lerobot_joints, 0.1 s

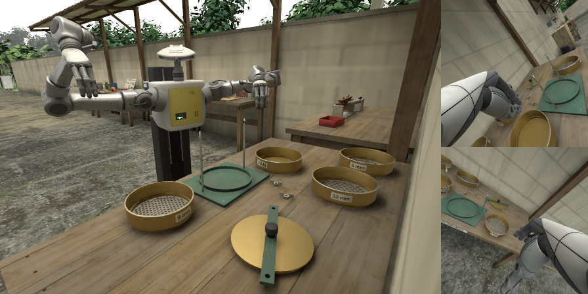R joints -7 91 60 117 99 -103 27, 397 -545 351, 0 0 -100, 100 0 0, 104, tips 9 -10 133, 25 112 135, 7 113 135, -11 113 131. L joints 79 78 -66 137 47 -43 64, 590 115 251, 35 -27 -89, -71 55 -45, 0, tips 18 -47 133, 25 -60 136, 6 -56 135, -11 -58 131. Torso joints 554. Base. Camera 1340 -701 424, -75 58 -32, 62 78 -2
{"right_j1.pos": -7.4, "right_j2.pos": 90.9, "right_j3.pos": 60.1, "right_j4.pos": 117.1, "right_j5.pos": 99.3, "right_j6.pos": -103.2, "right_j7.pos": 27.5, "right_grip.pos": 100, "right_thumb_x.pos": 8.8, "right_thumb_y.pos": -10.0, "right_thumb_z.pos": 133.1, "right_index_x.pos": 24.9, "right_index_y.pos": 112.3, "right_index_z.pos": 134.9, "right_middle_x.pos": 6.5, "right_middle_y.pos": 112.7, "right_middle_z.pos": 135.3, "right_ring_x.pos": -11.4, "right_ring_y.pos": 113.1, "right_ring_z.pos": 131.3, "left_j1.pos": 78.7, "left_j2.pos": 78.4, "left_j3.pos": -66.3, "left_j4.pos": 136.9, "left_j5.pos": 46.5, "left_j6.pos": -43.0, "left_j7.pos": 64.4, "left_grip.pos": 0, "left_thumb_x.pos": 18.0, "left_thumb_y.pos": -46.9, "left_thumb_z.pos": 133.0, "left_index_x.pos": 24.8, "left_index_y.pos": -60.4, "left_index_z.pos": 135.5, "left_middle_x.pos": 6.0, "left_middle_y.pos": -56.1, "left_middle_z.pos": 135.0, "left_ring_x.pos": -11.4, "left_ring_y.pos": -58.2, "left_ring_z.pos": 131.3, "t1.pos": 554.4, "forward.pos": 0.0, "left.pos": 0.0, "turn_left.pos": 0.0}

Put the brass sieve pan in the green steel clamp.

{"right_j1.pos": -7.4, "right_j2.pos": 90.9, "right_j3.pos": 60.1, "right_j4.pos": 117.1, "right_j5.pos": 99.3, "right_j6.pos": -103.2, "right_j7.pos": 27.5, "right_grip.pos": 100, "right_thumb_x.pos": 8.8, "right_thumb_y.pos": -9.9, "right_thumb_z.pos": 133.1, "right_index_x.pos": 24.9, "right_index_y.pos": 112.2, "right_index_z.pos": 134.9, "right_middle_x.pos": 6.5, "right_middle_y.pos": 112.7, "right_middle_z.pos": 135.4, "right_ring_x.pos": -11.4, "right_ring_y.pos": 113.0, "right_ring_z.pos": 131.4, "left_j1.pos": 73.9, "left_j2.pos": 76.6, "left_j3.pos": -66.4, "left_j4.pos": 136.8, "left_j5.pos": 39.3, "left_j6.pos": -44.9, "left_j7.pos": 67.6, "left_grip.pos": 25, "left_thumb_x.pos": 15.0, "left_thumb_y.pos": -28.0, "left_thumb_z.pos": 134.0, "left_index_x.pos": 24.8, "left_index_y.pos": -73.4, "left_index_z.pos": 135.5, "left_middle_x.pos": 6.0, "left_middle_y.pos": -70.1, "left_middle_z.pos": 135.0, "left_ring_x.pos": -11.4, "left_ring_y.pos": -69.2, "left_ring_z.pos": 130.3, "t1.pos": 554.4, "forward.pos": 0.2, "left.pos": -0.1, "turn_left.pos": 0.0}
